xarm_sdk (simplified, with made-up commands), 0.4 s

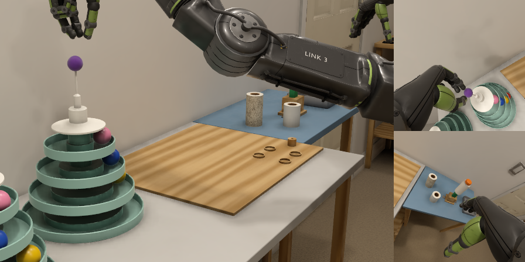R 478 -316 294, 0 0 -100, 100 0 0, 96, tips 15 -12 123, 21 106 124, 4 106 125, -13 107 122, -28 104 102. L 510 587 384, -1 -2 -100, -95 -30 1, 13, tips 15 -32 124, 24 -59 126, 6 -60 125, -10 -40 66, -22 -39 59. Base. Camera -483 1141 543, 73 -62 -30, -65 -76 1
right.set_servo_cartesian([477.6, -316.3, 294.2, -179.9, 0.0, 90.0])
right.set_gripper_position(850)
right.move_thumb(14.9, -12.0, 123.1)
right.move_index(21.1, 105.6, 124.2)
right.move_middle(3.9, 106.3, 125.3)
right.move_ring(-12.5, 106.7, 121.6)
right.move_little(-28.1, 104.3, 102.2)
left.set_servo_cartesian([509.6, 587.3, 383.5, 179.2, -0.7, -72.4])
left.set_gripper_position(116)
left.move_thumb(15.2, -31.5, 124.3)
left.move_index(23.9, -58.8, 125.7)
left.move_middle(6.2, -60.4, 125.3)
left.move_ring(-9.7, -39.9, 65.7)
left.move_little(-21.5, -38.7, 59.5)
base.move(0.0, 0.0, 0.0)

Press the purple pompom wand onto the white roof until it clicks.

right.set_servo_cartesian([477.3, -316.4, 294.3, -179.9, 0.0, 90.0])
left.set_servo_cartesian([522.9, 598.1, 361.4, 179.5, -0.5, -72.3])
left.set_gripper_position(33)
left.move_thumb(15.3, -36.9, 123.4)
left.move_index(23.8, -54.6, 124.7)
left.move_middle(6.2, -55.5, 124.3)
left.move_ring(-9.8, -39.8, 65.7)
left.move_little(-21.2, -39.0, 59.8)
base.move(0.1, 0.1, 0.0)
